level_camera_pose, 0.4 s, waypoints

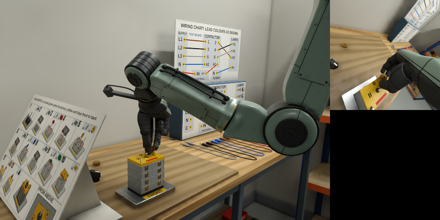R -39 257 767, 0 100 0, 25 0 97, 22, tips 18 35 148, 31 77 150, 8 75 149, -13 51 67. Base. Camera 399, 0 19 98, 100 -2 0
R490564442500600500525500597022t500500500i500500500m500500500r500500500 B500500500

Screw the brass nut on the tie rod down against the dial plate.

R491565442500600500484500599021t502501499r500499500
